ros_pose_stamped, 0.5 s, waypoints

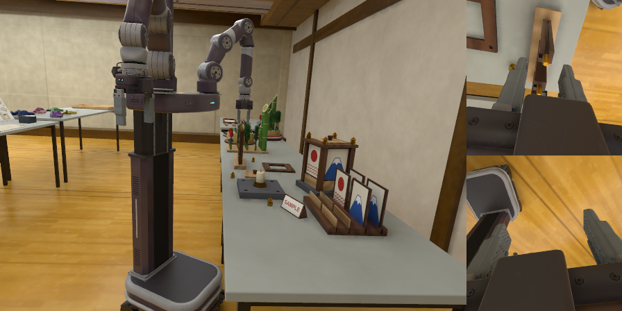R 238 -499 349, 0 0 -100, 0 -100 0, 94. L 169 392 276, 0 1 -100, -89 -46 -1, 42. Base. Camera 852 -1106 443, -43 88 -22, 89 45 5
right_pose: {position: {x: 0.2382, y: -0.4989, z: 0.3494}, orientation: {x: -1.000, y: 0.000, z: 0.001, w: 0.001}}
right_gripper: {position: 0.0940}
left_pose: {position: {x: 0.1687, y: 0.3918, z: 0.2761}, orientation: {x: -0.853, y: 0.522, z: 0.000, w: 0.004}}
left_gripper: {position: 0.0416}
base: {forward: 0.0000, left: 0.0000, turn_left: 0.000}

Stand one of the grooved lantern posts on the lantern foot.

right_pose: {position: {x: 0.2384, y: -0.4986, z: 0.3495}, orientation: {x: -1.000, y: 0.000, z: 0.001, w: 0.001}}
left_pose: {position: {x: 0.1672, y: 0.3890, z: 0.2127}, orientation: {x: -0.853, y: 0.522, z: 0.000, w: 0.004}}
base: {forward: 0.0000, left: -0.0001, turn_left: 0.000}
